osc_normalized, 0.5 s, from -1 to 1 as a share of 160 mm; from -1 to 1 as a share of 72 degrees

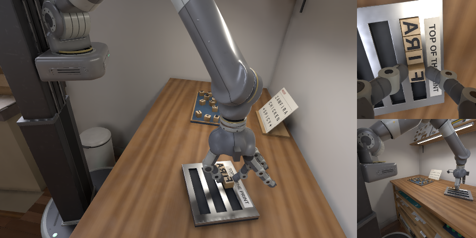R 519 -461 57, 12 -2 -99, 97 -22 12, 23, tips 0 -24 176, 30 111 167, 0 22 178, -30 111 168. Base. Camera 282 -809 484, 19 83 -53, 98 -20 5

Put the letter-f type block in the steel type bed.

[-0.004, 0.014, -0.051, 0.002, 0.025, 0.000, 0.89, 0.000, 0.000, 0.000, 0.000, 0.000, 0.000, 0.000, 0.000, 0.000, 0.000, 0.000, 0.000, 0.000, 0.000, 0.000]
